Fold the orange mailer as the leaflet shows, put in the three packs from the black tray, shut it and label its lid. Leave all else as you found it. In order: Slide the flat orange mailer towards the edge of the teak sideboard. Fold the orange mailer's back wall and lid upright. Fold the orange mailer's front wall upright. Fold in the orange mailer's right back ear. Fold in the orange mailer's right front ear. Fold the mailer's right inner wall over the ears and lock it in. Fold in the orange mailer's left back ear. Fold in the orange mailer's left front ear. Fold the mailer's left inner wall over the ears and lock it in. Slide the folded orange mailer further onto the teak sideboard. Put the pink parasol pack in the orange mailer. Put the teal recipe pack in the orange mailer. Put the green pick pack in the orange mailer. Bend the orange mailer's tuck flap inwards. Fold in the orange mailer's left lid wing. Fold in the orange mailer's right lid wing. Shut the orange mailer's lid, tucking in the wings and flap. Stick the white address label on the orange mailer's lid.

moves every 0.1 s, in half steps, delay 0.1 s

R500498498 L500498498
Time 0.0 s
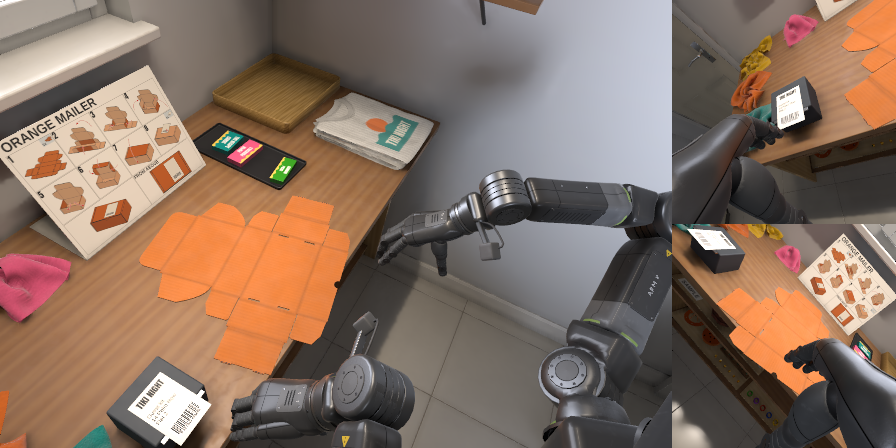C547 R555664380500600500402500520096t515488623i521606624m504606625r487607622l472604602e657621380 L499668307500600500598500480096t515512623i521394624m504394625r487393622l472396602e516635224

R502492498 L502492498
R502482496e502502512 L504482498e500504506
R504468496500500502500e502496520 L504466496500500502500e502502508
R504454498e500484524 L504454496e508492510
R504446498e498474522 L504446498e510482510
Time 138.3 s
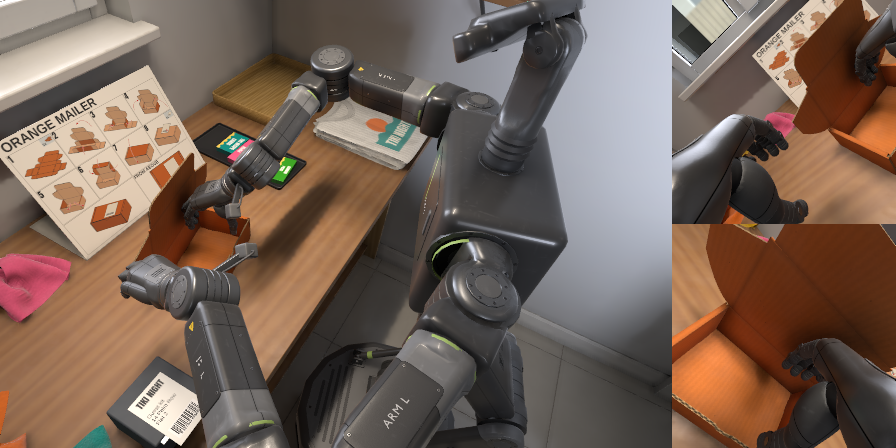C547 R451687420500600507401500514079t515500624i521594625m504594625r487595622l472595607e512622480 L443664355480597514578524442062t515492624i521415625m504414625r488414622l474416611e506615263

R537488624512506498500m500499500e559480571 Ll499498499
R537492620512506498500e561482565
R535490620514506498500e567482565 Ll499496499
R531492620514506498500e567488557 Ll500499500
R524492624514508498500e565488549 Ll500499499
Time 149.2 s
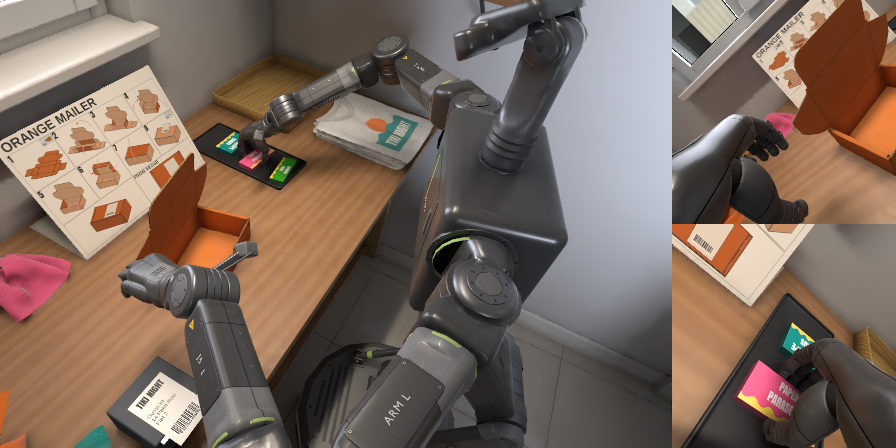C547 R461709509502600503412500548045t515513624i521573625m504573625r488573621l472570609e551625512 L443664355481597514578524442062t515492624i521415625m504414625r488414622l474417611e506615263

R502496498
Ll500499500
hold
Ll499499499
Ll499498499
R502494500 Ll499499499
R502470498 Ll500499500
R502444498 Ll500499500
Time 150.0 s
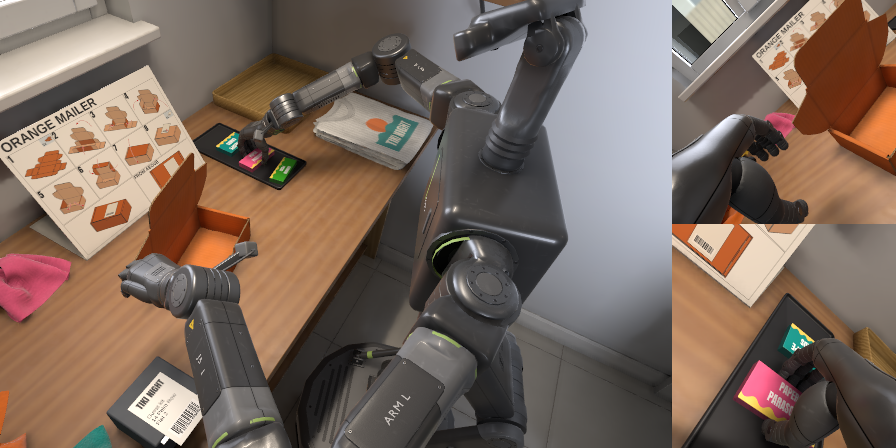C547 R461709509502600503412500548045t515513624i521573625m504573625r488573621l472570609e551625512 L443664355481597514578524442062t515492624i521415625m504414625r488414622l474417611e506615263

R502428498 Ll499495498
R502428496
R502428488 Ll499499499
R502434474500498500500e510472504
R501442440500488500500e498474500 Ll500499500
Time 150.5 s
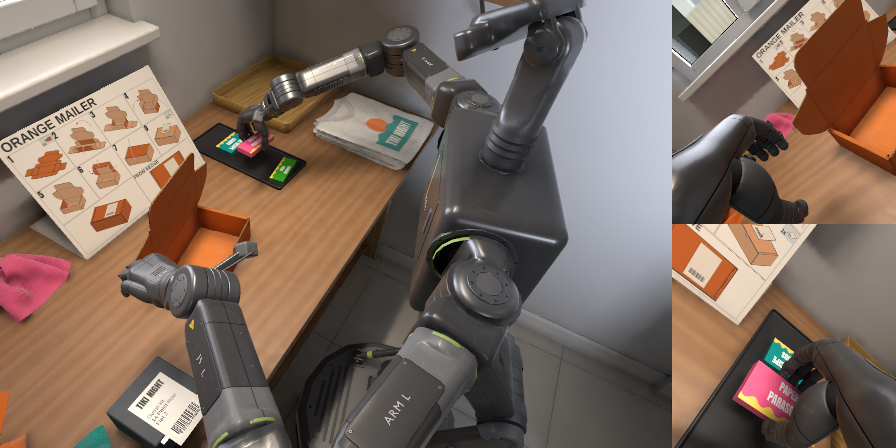C547 R461694508502600503412500548045t515513624i521573625m504573625r488573621l472570609e555620514 L443664355480597514578524442062t515492624i521415625m504414625r488414622l474416611e506615263

R503454406500476500500e494478498 Ll499494498
R505474382500470500500
R502482374500470500500
R498494372500472498500 Ll500499500
R494496374500474500500e450496479
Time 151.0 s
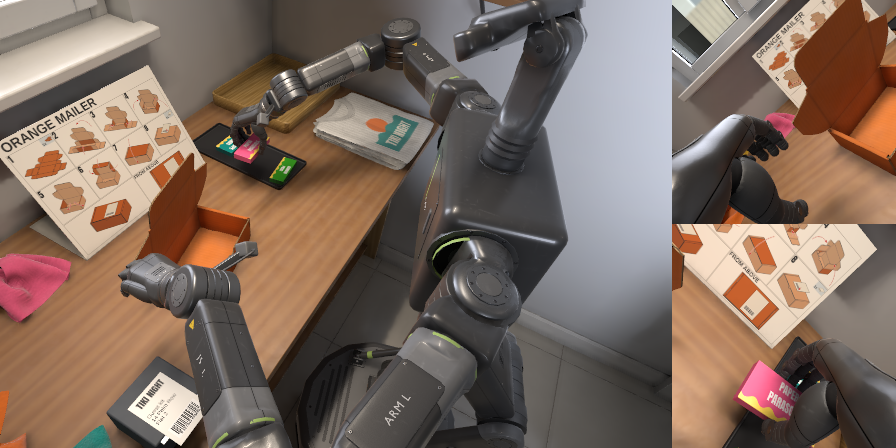C547 R462684485501600504405500531045t515513624i521573625m504573625r488573621l472570609e552616513 L443664355480597514578524442062t515492624i521415625m504414625r488414622l474415610e506615263

R488498376500480500500e436498469
R485498380498488500500e430500461 Ll499498499
R477500378498492500500e419500451 Ll499498499
R473500380498494500500 Ll499499499
R471506382500496500500 Ll500499500
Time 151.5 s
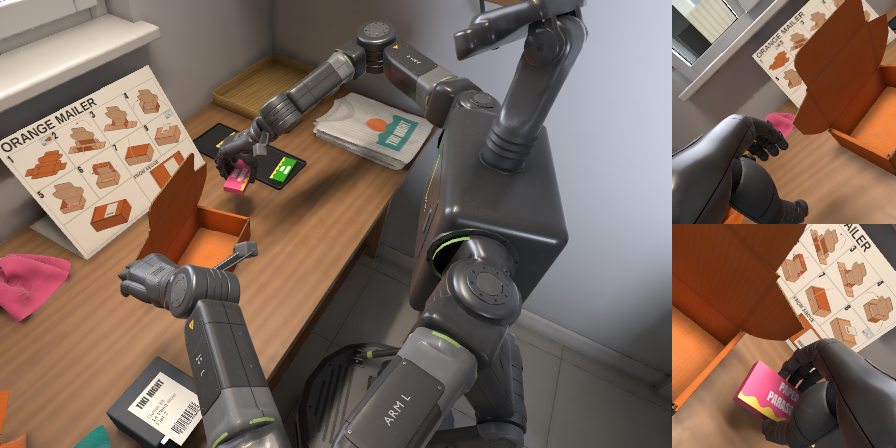C547 R458683454500600503401500516045t515513624i521573625m504573625r488573621l472570609e536615504 L443664355480597514578524442062t515492624i521415625m504414625r488414622l474416611e506614263

R469498382500496502500 Ll500499500
R471504384500496500500e423506417
R471504382500494500500t499515498i500492499r500499500e429506413 Ll499498499
R473512390e437512411 Ll499498499
R475528402500496500500e447524415 Ll499499499
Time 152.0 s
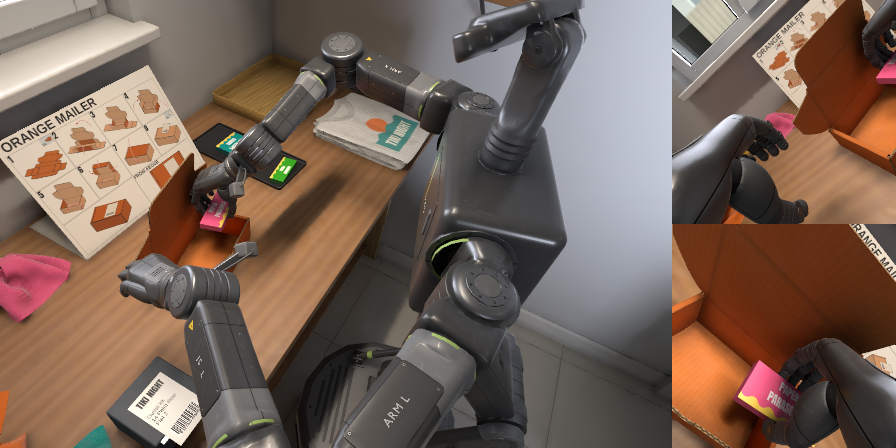C547 R450685424501600504401500512045t515513624i521573625m504573625r488573621l472570609e516617485 L443664355480597514578524442062t515492624i521415625m504414625r488414622l474416611e506615263

R483540438 Ll500499500
R492556472 Ll500499500
R498566496 Ll499494498
R498566504
R500560504e500534490 Ll499499499
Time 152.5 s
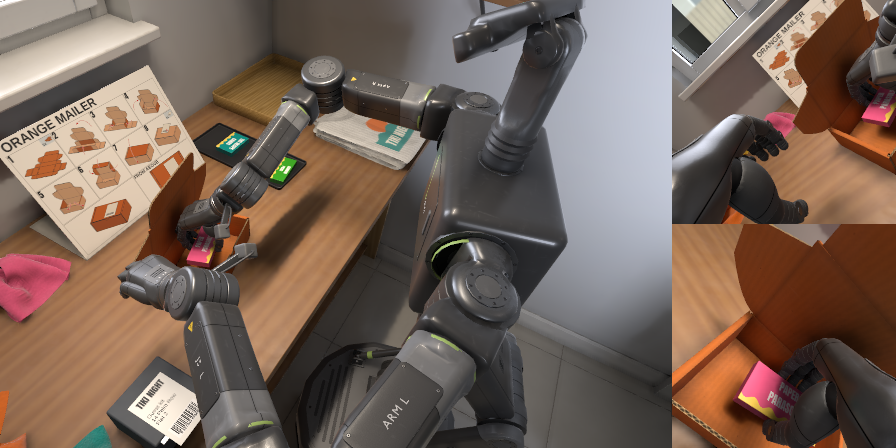C547 R445697409501600504400501510045t514514624i521573625m504573625r488573621l472570609e508626472 L443664355481597514578524442062t515492624i521415625m504414625r488414622l474416611e506615263

R500550502e500526490
R500536500e500520492 Ll500499500
R502524500e500514494 Ll499494498
hold
R504502502 Ll499499499
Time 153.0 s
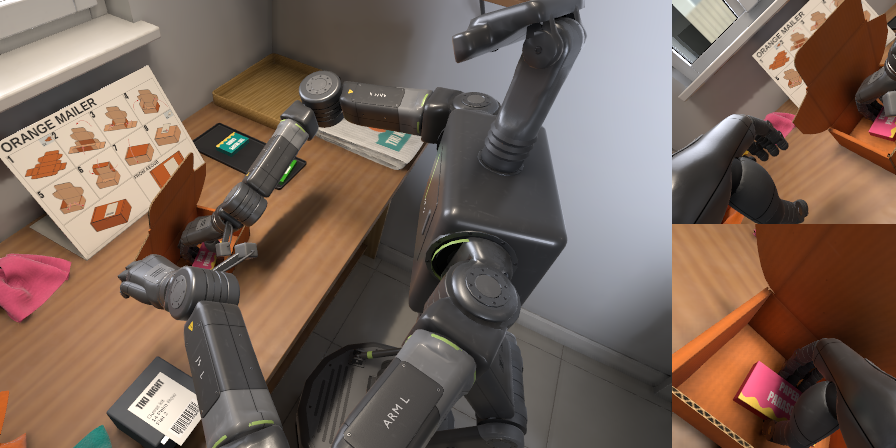C547 R445709409501600504400500510045t514514624i521573625m504573625r488573621l472570609e508632469 L443664355481597515578524442062t515492624i521415625m504414625r488414622l474417611e506615263

hold
Ll500499500
Ll499494498
hold
Rt501515499r500498500 Ll499499499
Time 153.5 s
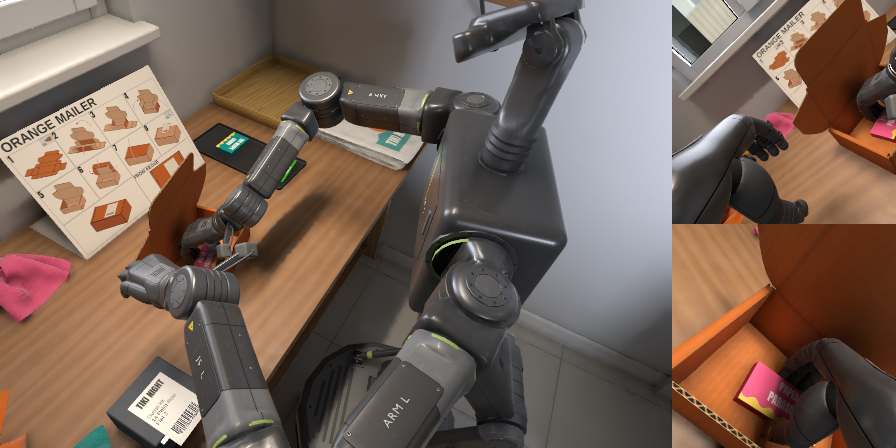C547 R445710410501600504400500510045t514514624i521573625m504573625r488573621l472570609e508632469 L443664355481597515578524442062t515492624i521415625m504414625r488414622l474415610e506615263

R502498504
Ll500499500
Ll499494498
hold
Ll499499499
R502498502
R502496502t500507499i500495499m500498499r500499500 Ll500499500
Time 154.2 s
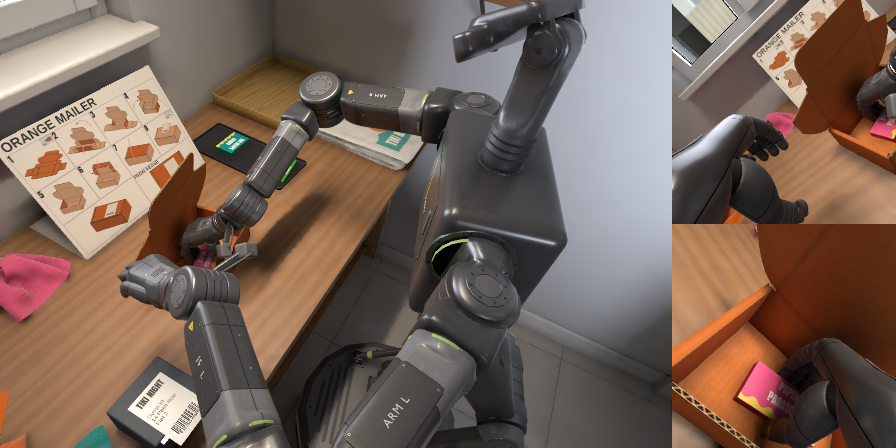C547 R445710410501600504400500510045t515514625i521573625m504573625r488573622l472570609e508632469 L443664355481597514578524442062t515492624i521415625m504414625r488414622l474416611e506615263

R502494502t499500500i500499500m500499500r500500501 Ll499494498
R502490502t500499500i500501500m500501500r500501500l500501500
R502486500t500499500i500502500m500502500r500502500l500502500 Ll499499499
R506466504t500499500i500503500m500503500r500503499l500503500
R514432508t500498500i500503500m500503500r500503500l500504500 Ll500499500
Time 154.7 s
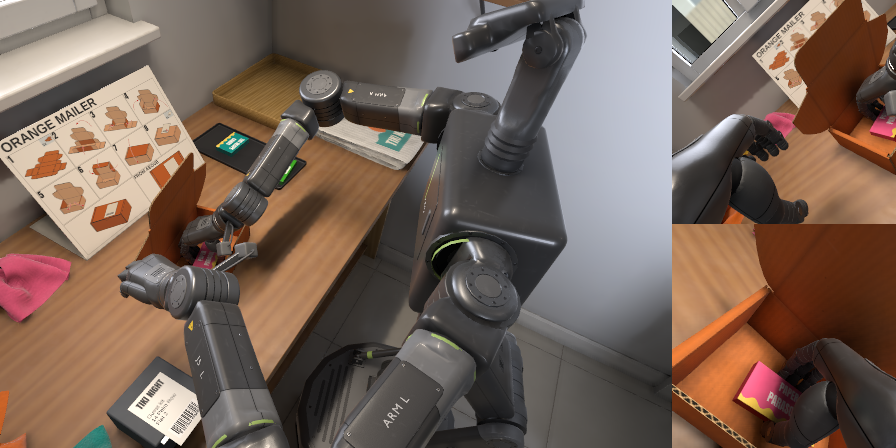C547 R445709410501600504400500510048t515511625i521574626m504574625r487574622l472570609e508632470 L443664355481597514578524442062t515492624i521415625m504414625r488414622l474415610e506615263

R520404520t500494500i500509500m500509500r500510500l500513500e510444536 Ll499494498
R526398530t500490500i500514500m500514500r500515500l500517499e519436546
R529418558500502500500t500486500i500517500m500517500r500518500l501518497e533446562 Ll499499499
R533450592500504500500i500514500m500514500r500514500l501513497e549464577
R533478618500506500500e563480585 Ll500499500
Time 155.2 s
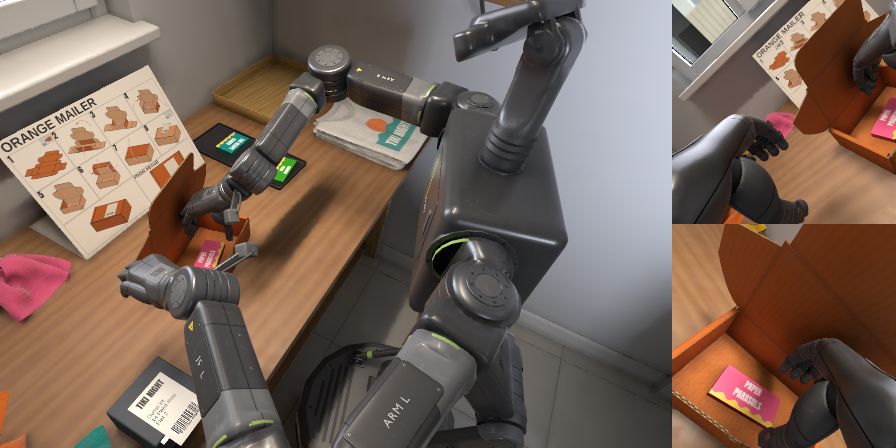C547 R450688416500600504401500510075t515500625i521591626m504590625r487591622l472590608e512620480 L443664355480597515578524442062t515492624i521415625m504414625r488414622l474416611e506614263

R534488628500508500500l500503499e573488585 Ll499494498
R534488626500508500500l500502499e579490579
R536490628500508498500e589492579 Ll499499499
R532490628500506498500e589492567
R524492630500508500500e589494559 Ll500499500
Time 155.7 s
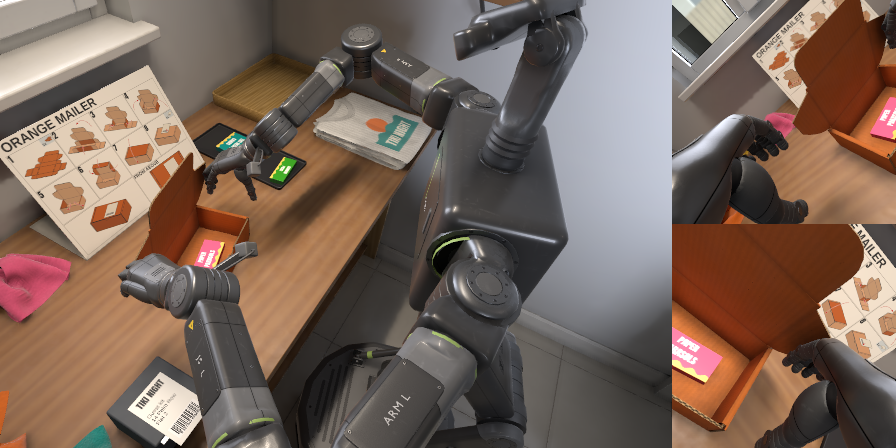C547 R458684447500600504401500516089t515495625i521599626m504598625r487599622l473597606e531616501 L443664355480597514578524442062t515492624i521415625m504414625r488414622l474416611e506615263

R508492630500510500500e577494545 Ll499494498
R492500630500514500500e554500529
R476496626500516500500e532500516 Ll499499499
R464498624502518500500e512500506
R455498623502518500500e496502498 Ll500499500
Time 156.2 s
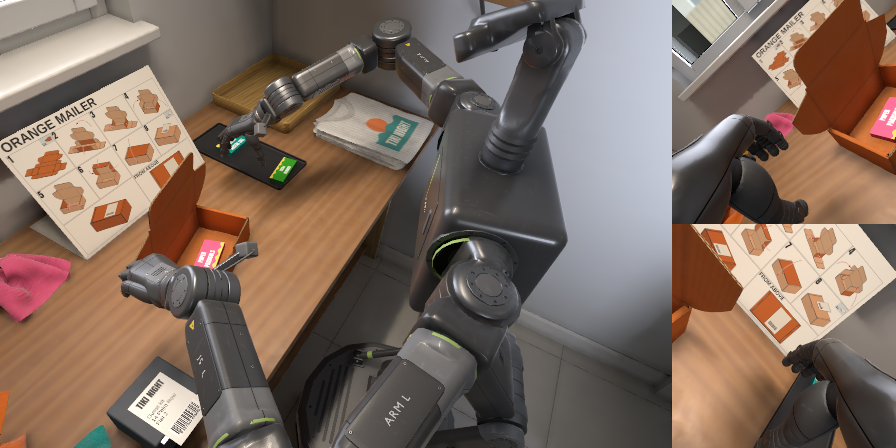C547 R459684476501600503403500525089t515495625i521599626m504598625r487599622l473597606e548615511 L444664355481597514578524442062t515492624i521415625m504414625r488414622l474415610e506615263

R453502623500518500500e488502494 Ll499494498
R453500623500518502500
R454502625500518502500
R459514609502516500500 Ll500499500
R471536580502512500500
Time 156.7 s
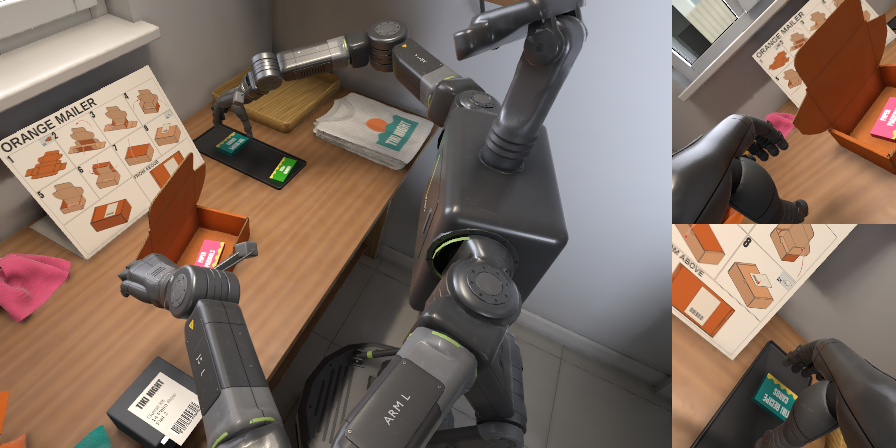C547 R446684512502600503409500541089t515495625i521599626m504598625r487599622l473597606e544617509 L443664355480597514578524442062t515492624i521415625m504414625r488414622l474415610e506615263

R483560548502508502500
R492570520 Ll499498499
R498558502 Ll499498499
R502530496 Ll499499499
Ll500499500
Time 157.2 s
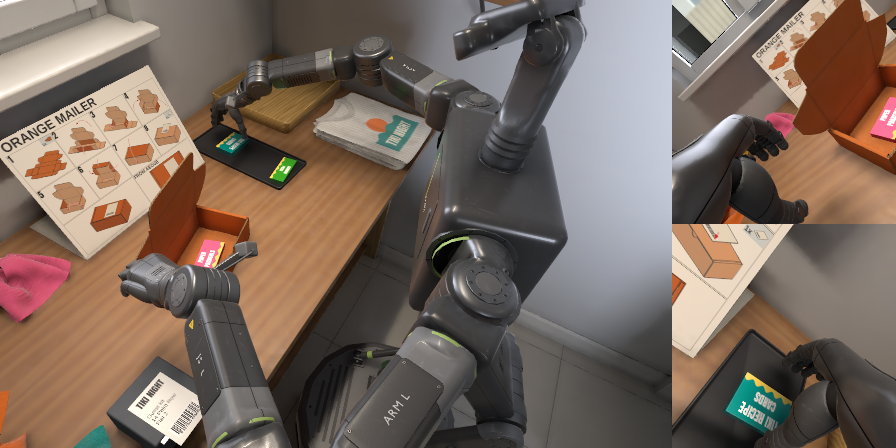C547 R442697524502600503411500547089t515495625i521599626m504598625r487599622l473597606e538625505 L443664355481597514578524442062t515492624i521415625m504414625r488414622l474415610e506615263

R502496498500500500500 Ll500499500
hold
Ll499498499
Ll499498499
Ll499499499
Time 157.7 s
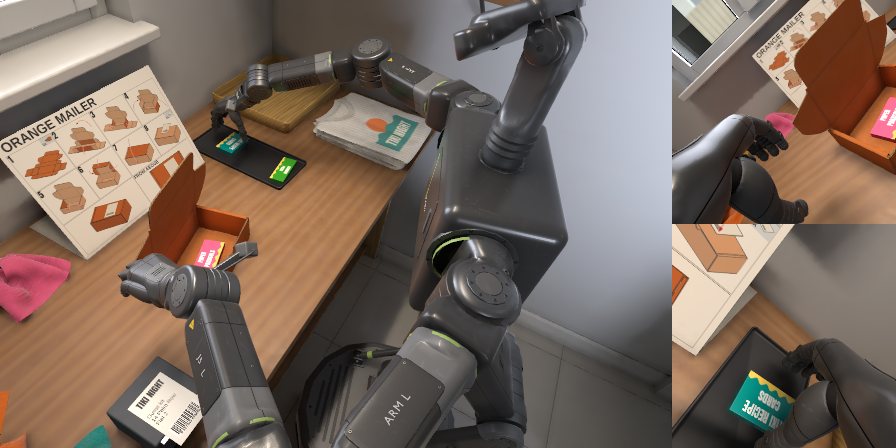C547 R442699523502600503411500546089t515495625i521599626m504598625r487599622l473597606e538625505 L443664355480597514578524442062t515492624i521415625m504414625r488414622l474416611e506614263

Ll500499500
R502496496 Ll500499500
Ll499494498
R502498498
Ll499499499
hold
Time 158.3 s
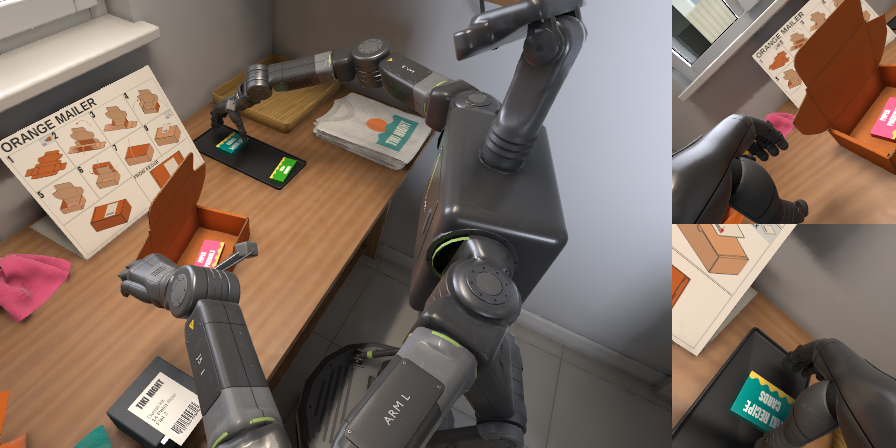C547 R442699523502600503411500546089t515495625i521599626m504598625r487599622l473597606e538625505 L443664355481597514578524442062t515492624i521415625m504414625r488414622l474415610e506614263

R502500500t500501500i500498500m500497500r500498500l500497501 Ll500499500
R502516500t500503500i500496500m500495500r500496500l500495502 Ll499494498
R502532500m500495500r500496500l499495502e490510492
R502540500t500503500i500497500m500495500r500496500l499494501 Ll499499499
R502536500t500503500i500497500m500495500r500496500l499496500
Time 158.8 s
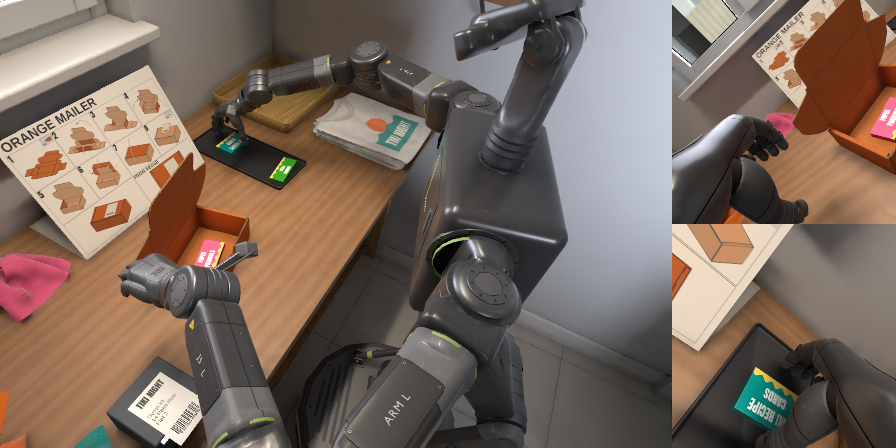C547 R442704523502600503411500546081t515498625i521595626m504593625r487595622l473589609e537627504 L443664355481597514578524442062t515492624i521415625m504414625r488414622l474415610e506615263

R502528498i500497500m500495500r500496500l500498500 Ll500499500
R502518498t500502500i500497500m500495500r500496500l499502499 Ll499494498
Rt500502500i500497500m500495500r500495500l499503498
Ri500497500m500495500r500496500l499504498 Ll499499499
Rt500502500i500497500m500495500r500495500l499508498
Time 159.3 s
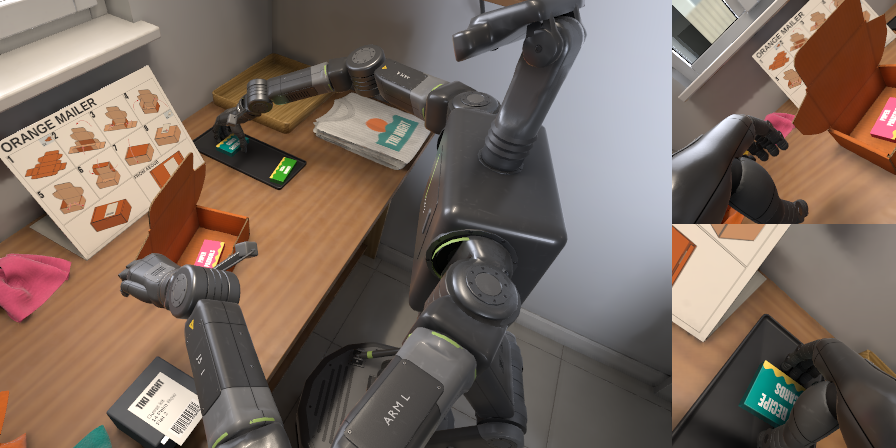C547 R442709523502600503411500547071t515502625i521590626m504585625r488588622l473582611e535630503 L443664355480597514578524442062t515492624i521415625m504414625r488414622l474415610e506615263

R502498500i500497500m500495500r500495500 Ll500499500
Ri500497500m500495500r500495500 Ll499494498
Rt500502500i500497500m500495500r500495500
Ri500496500m500495500r500495500 Ll499499499
Rm500495500r500495500
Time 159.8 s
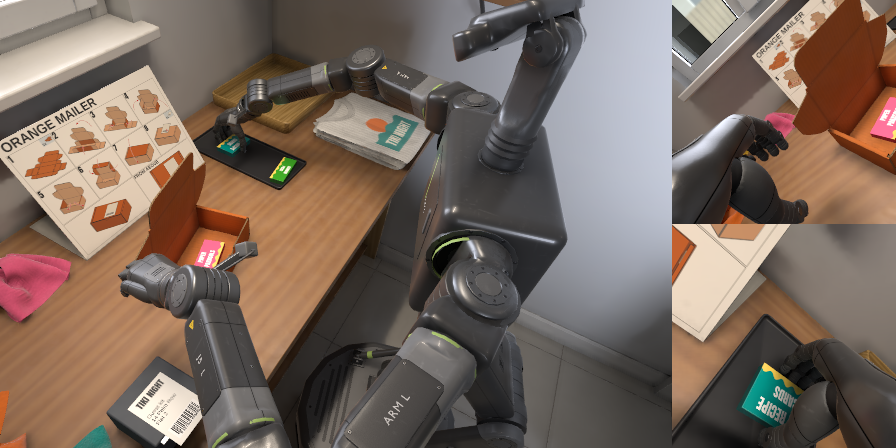C547 R442709523502600503411500546062t515504625i521585626m504578625r488580622l472590609e535630503 L443664355481597514578524442062t515492624i521415625m504414625r488414622l474415610e506615263

Rt500502500i500496500m500495500r500495500 Ll500499500
Rt500497500i500496500m500500499r500495500 Ll499494498
Ri500496500m500501500r500495500
Ri500495500r500495500 Ll499499499
Rt500497499i500495499r500494500
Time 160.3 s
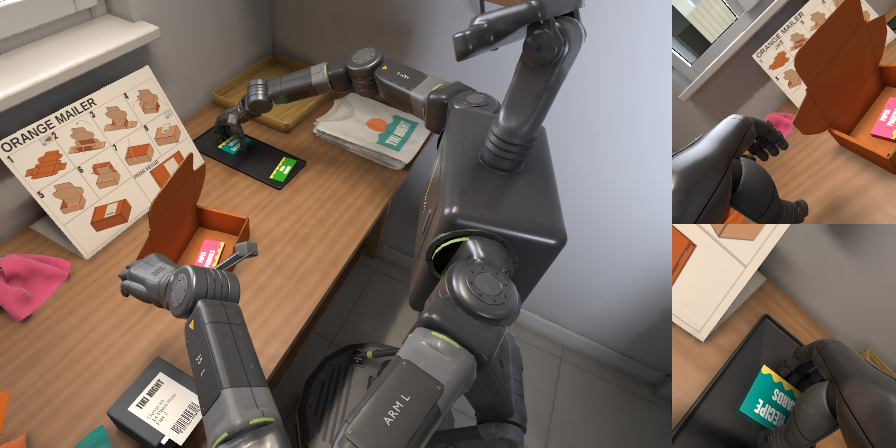C547 R442709523502600503411500546060t515502625i521579626m504576625r488573622l472590609e535630503 L443664355481597514578524442062t515492624i521415625m504414625r488414622l474415610e506615263

Ri500494500r500499500 Ll500499500
Ri500495500 Ll499494498
Ri500495500
Ri500494500 Ll499499499
hold
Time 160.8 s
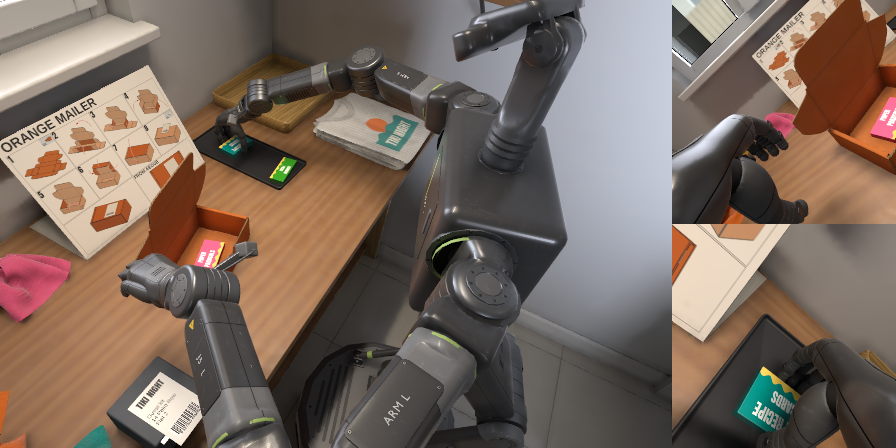C547 R442709523502600503411500546060t515499624i521571625m504576626r488571622l472590609e535630503 L443664355481597514578524442062t515492624i521415625m504414625r488414622l474415610e506615263

Rt500506501i500499500m500498500r500499500 Ll500499500
Rt500512501i500498499m500497499r500498499 Ll499494498
Rt501517501i500495498m500496499
Ri500492498r500498499 Ll499499499
Ri500490498m500498500
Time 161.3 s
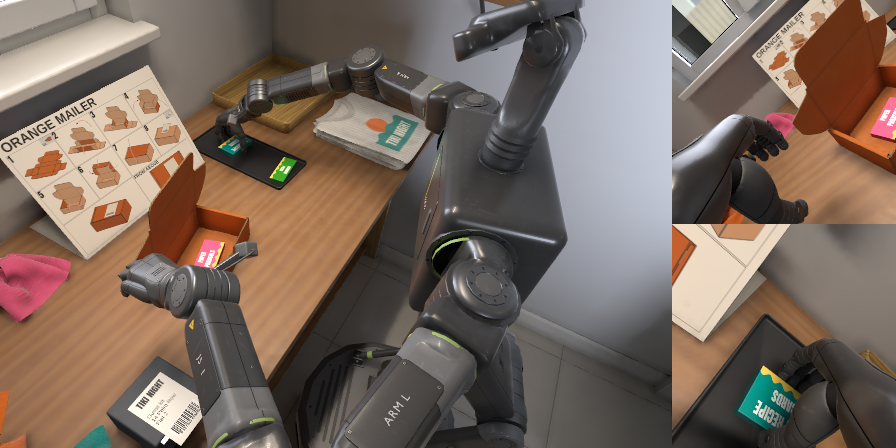C547 R442709523502600503411500546054t515503625i521571626m504572625r487571621l472590609e535630503 L443664355481597514578524442062t515492624i521415625m504414625r488414622l474415610e506615263

Ll500499500
Ri499490498 Ll499494498
hold
R502492498 Ll499499499
R502468498
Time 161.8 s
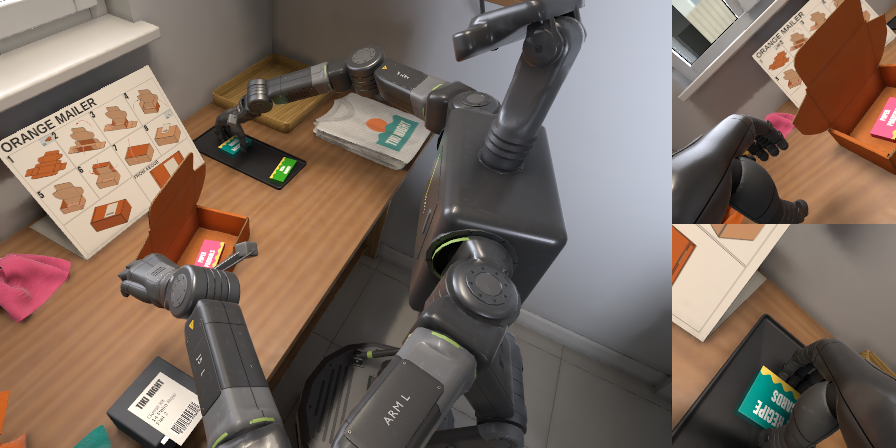C547 R442709523502600503411500546053t515503625i521571625m504572625r487570621l472590609e535630503 L443664355481597514578524442062t515492624i521415625m504414625r488414622l474415610e506615263

R500440500 Ll500499500
R502424500 Ll499494498
R504422496
R508424484500498500500e514458514 Ll499499499
R514430466500496500500
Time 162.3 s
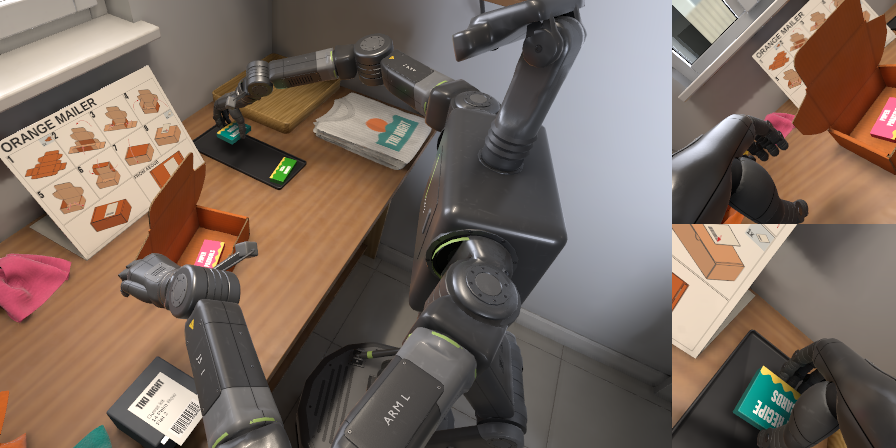C547 R442696523501600503411500546053t515503625i521571625m504572625r487570621l472590609e538624506 L443664355481597514578524442062t515492624i521415625m504414625r488414622l474415610e506615263

R525446432500488500500 Ll500499500
R539464400500482498500 Ll499494498
R545478377500478498500
R546488373500478500500 Ll499499499
R546494371498478500500e512492506
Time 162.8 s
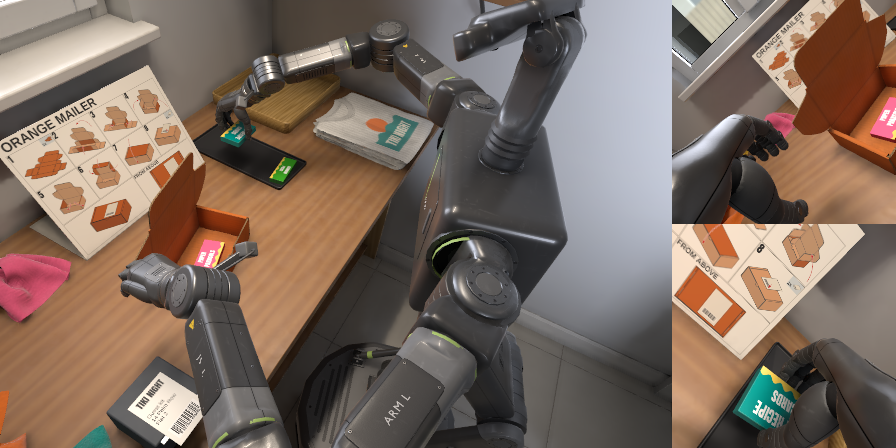C547 R450684501501600504406500535053t515503625i521571625m504572625r487570621l472590609e546616510 L444664355481597514578524442062t515492624i521415625m504414625r488414622l474415610e506615263

R546494371498480500500e504490502 Ll500499500
R540494372500480498500 Ll499494498
R530496370500480498500
R514498368500484500500 Ll499499499
R500502372498490500500e436502463
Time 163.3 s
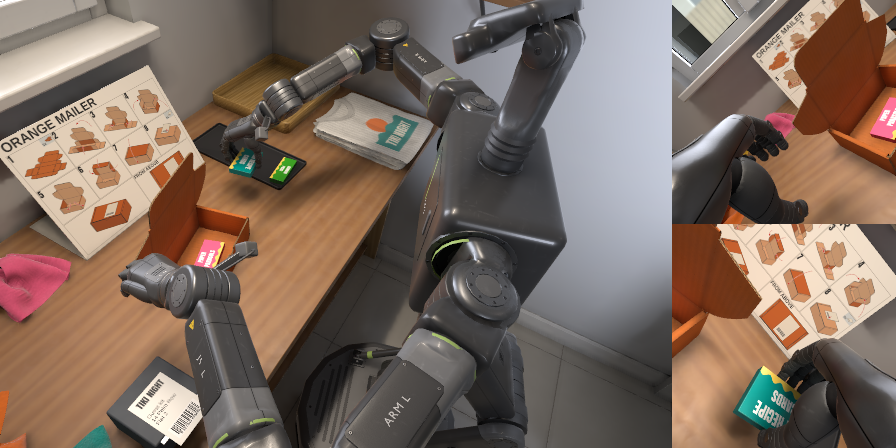C547 R459683469500600504402500518053t515503625i521571625m504572625r487570621l472590609e546615510 L443664355481597514578524442062t515492624i521415625m504414625r488414622l474415610e506615263

R484502372498494500500e417496447 Ll500499500
R472500374498494500500t499513500r500499500 Ll499494498
R470508376500494498500
R468500374500494500500
R470502374500496500500e421508413 Ll500499500
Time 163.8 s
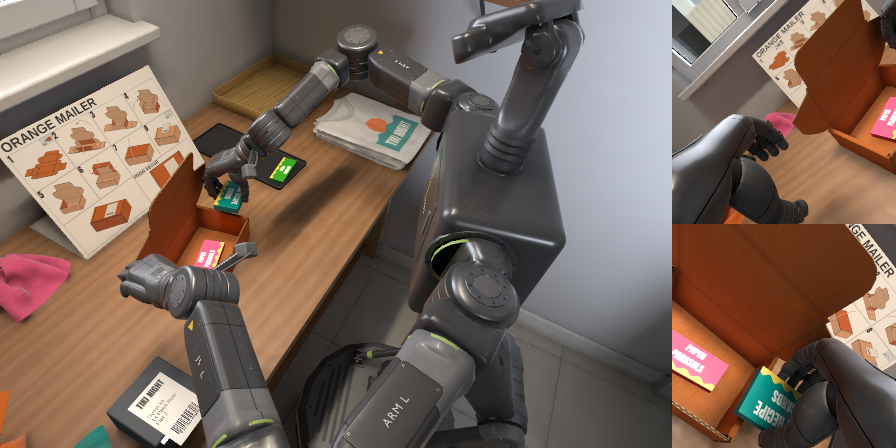C547 R454685437501600504401500512053t514503625i521571625m504572625r487571621l472590609e526616497 L443664355481597514578524442062t515492624i521415625m504414625r488414622l474415610e506615263

R471504378500496500500e429506409
R473518394500496500500e441516413
R475538416500496500500e455528425 Ll499498499
R479554454t501513500m500499499e473538448 Ll499498499
R486564484e488542470 Ll499499499
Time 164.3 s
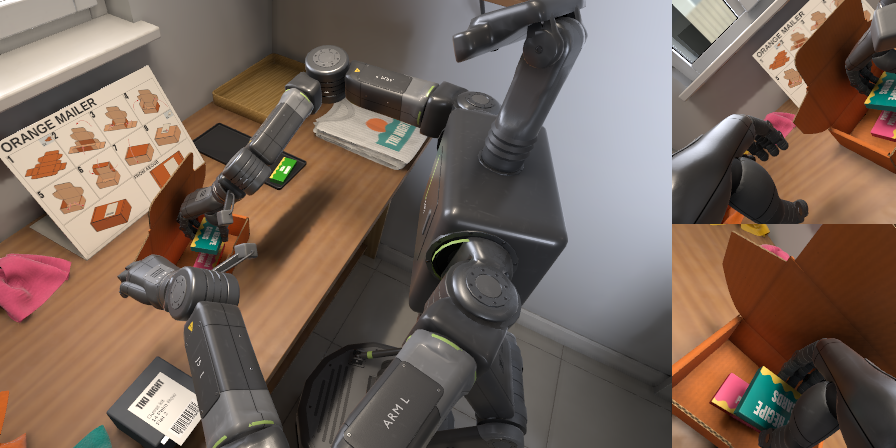C547 R447689412501600504400501509053t514503625i521571625m504572625r487571622l472590609e510620475 L443664355481597514578524442062t515492624i521415625m504414625r488414622l474415610e506615263

R490562504e496538484 Ll500499500
R494556506e498532488 Ll500499500
R498540504
R500526500 Ll499498499
R502510502 Ll499498499
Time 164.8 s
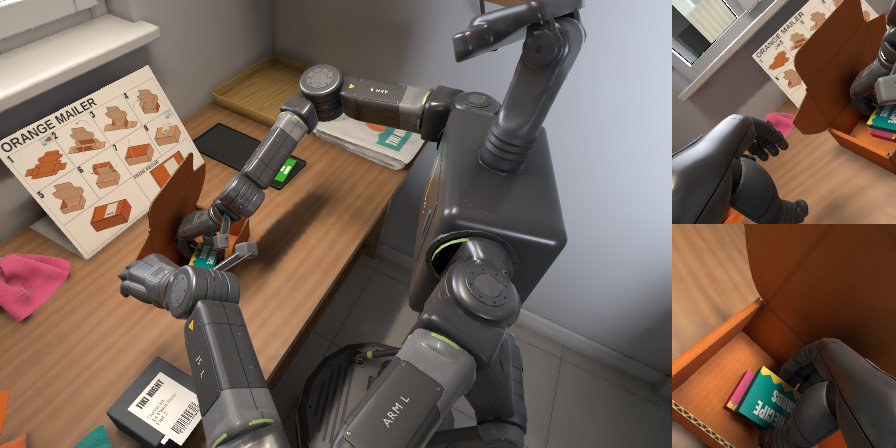C547 R444704410501600504400501508053t514503624i521571625m504572624r487571622l472590609e508629470 L443664355481597514578524442062t515492624i521415625m504414625r488414622l474415610e506615263

Ll499499499
Ll500499500
Ll500499500
Rt502512500 Ll499494498
hold
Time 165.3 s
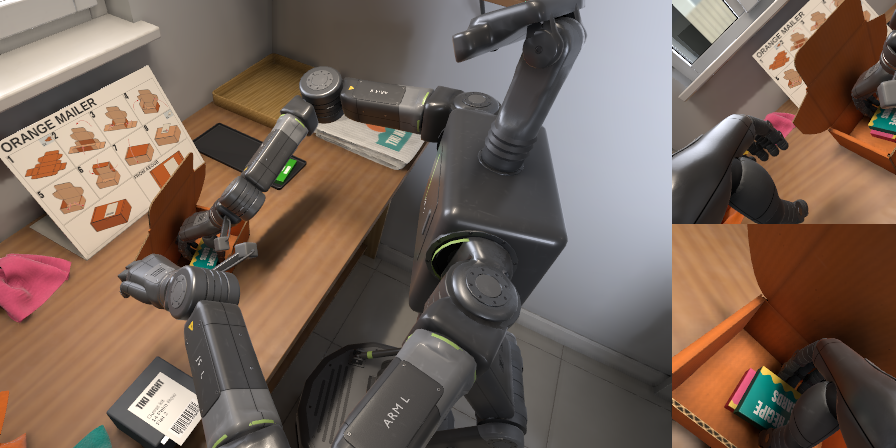C547 R444705410501600504400500508053t514503624i521571625m504572624r487571622l472590609e508630470 L443664355481597514578524442062t515492624i521415625m504414625r488414622l474416611e506615263

Ll499499499
R502498502
Ll500499500
Ll499494498
hold
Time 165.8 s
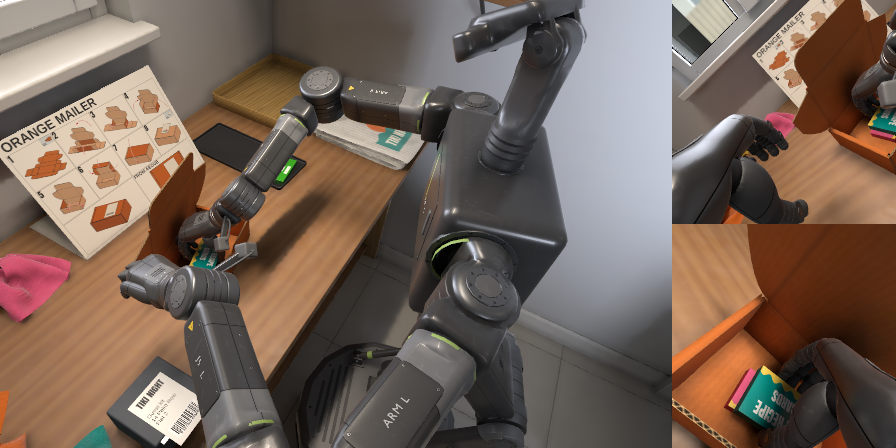C547 R444706410501600504400500508053t515503624i521571626m504572624r487570621l472590609e508630470 L443664355481597514578524442062t515492624i521415625m504414625r488414622l474417611e506615263

Ll499499499
hold
Rt500506500i500495499r500499500 Ll500499500
R504496502t500501500i500499500m500499500r500499500 Ll499494498
R504494502t500499500i500501500m500501500r500501500l500501500
R504492502t500499500i500502500m500502500r500502500l500502499 Ll499499499
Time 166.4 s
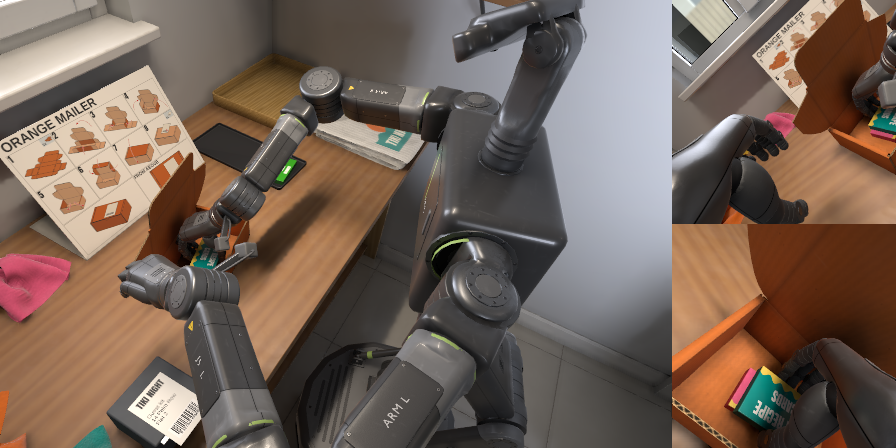C547 R444705410501600504400500508055t515501624i521571626m504572624r487570622l472590609e508630470 L443664355481597514578524442062t515492624i521415625m504414625r488414622l474415610e506615263

R504490500t500499500i500502500m500503500r500503500l500503499
R504490500t500498500i500503500m500504500r500504500l500504499 Ll500499500
R508472504t500493500i500512500m500513501r500513500l500508497 Ll499494498
R516438510t500493500i500519500m500517501r500516501l500508497
R524412526t500497500m500514500r500516500l500505498e514446540 Ll499499499
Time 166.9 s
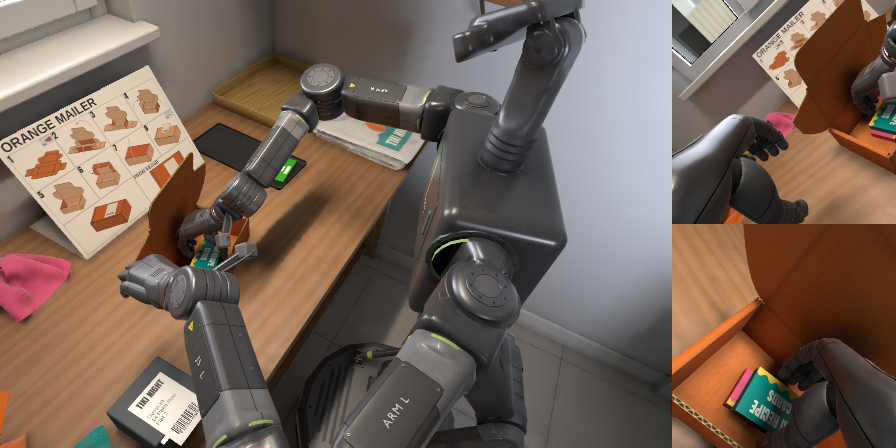C547 R445702410501600504400500508071t515496624i521581626m504582625r487581622l472595607e508628471 L443664355481597515578524442062t515492624i521415625m504414625r488414622l474415610e506615263

R531410546500502500500t500502500m500510499l500501500e527442556
R533432572500504500500t500503500m500504500e541454570 Ll500499500
R533462598500504500500t500505500m500501500l500497501e553472577 Ll499494498
R535484618500506500500t500504501m500498501l500497501e569484589
R536492626500506500500t500508501i500496500m500497500l500498501e575490583 Ll499499499
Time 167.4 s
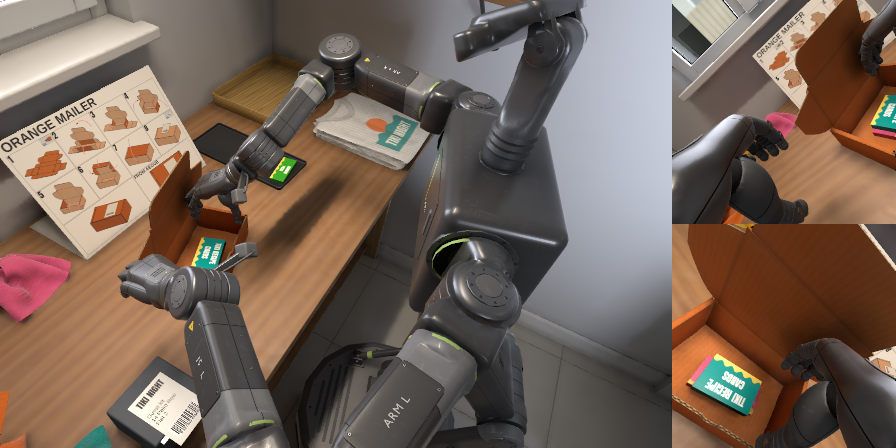C547 R452686427500600504401500511079t515499624i521593626m504593625r487593622l472596606e516617486 L443664355481597515578524442062t515492624i521415625m504414625r488414622l474415610e506615263

R535492624500506500500t500501500i500501500m500499500e579492575
R534490624500506500500t500505500i500499500m500499500e585490571 Ll500499500
R537494622500506498500t500498499i500502500m500501500e589496565 Ll499494498
R539494618500506498500e593498559
R543496617500508500500e595498551 Ll499499499
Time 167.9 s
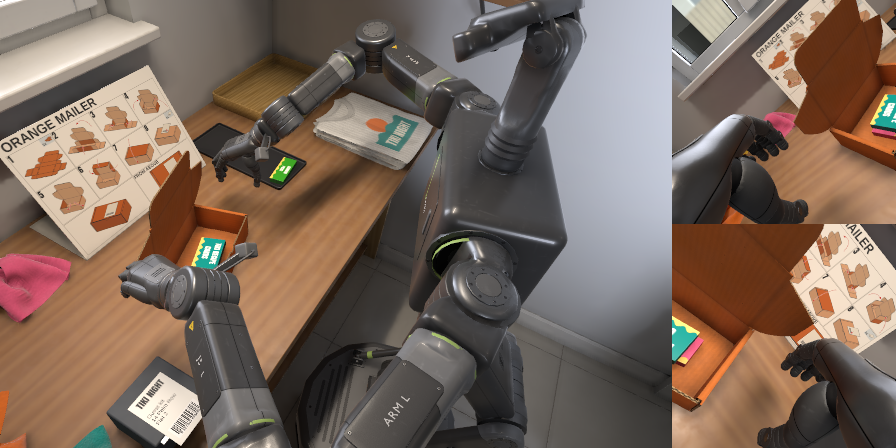C547 R461684458501600504401500516074t515503625i521592626m504592625r487593622l472595607e537615505 L443664355481597514578524442062t515492624i521415625m504414625r488414622l474415610e506615263

R551502617500512500500m500501500e595500543
R557506615500516500500 Ll500499500
R561508611500516500500 Ll499494498
R557520599500514500500
R547538577500512500500 Ll499499499
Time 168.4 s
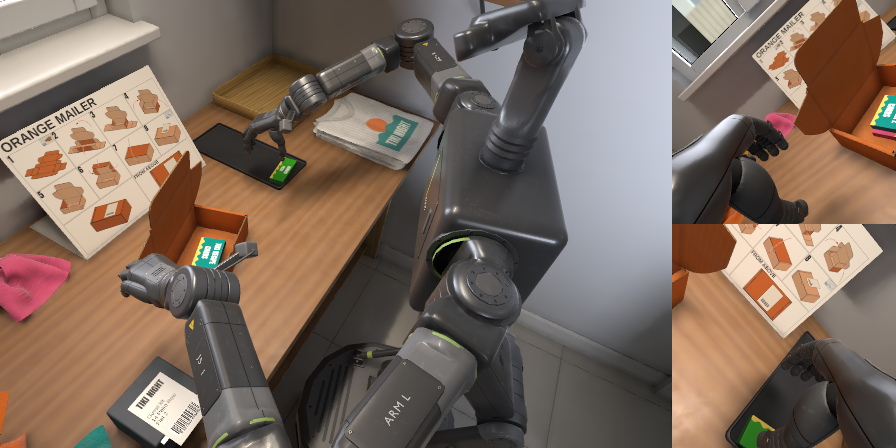C547 R474685487501600503404500527077t515501624i521593626m504593625r487593622l472595607e562616516 L443664355481597514578524442062t515492624i521415625m504414625r488414622l474415610e506615263

R531556550502508500500
R514566524 Ll500499500
R502556504 Ll499494498
R498528498
Ll499499499
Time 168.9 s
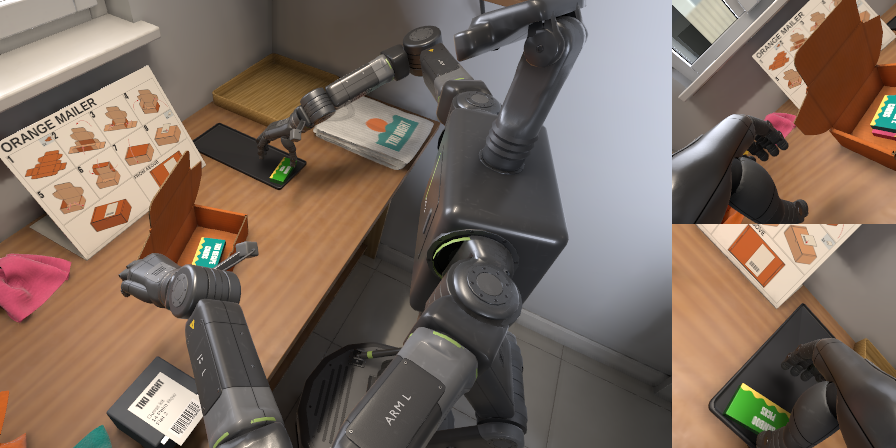C547 R479699496501600504405500532077t515501624i521593626m504593625r487593622l472595607e569621517 L444664355480597514578524442062t515492624i521415625m504414625r488414622l474415610e506615263

R502496500500500500500
Ll500499500
Ll499494498
R500498498
Ll499499499
R502508506
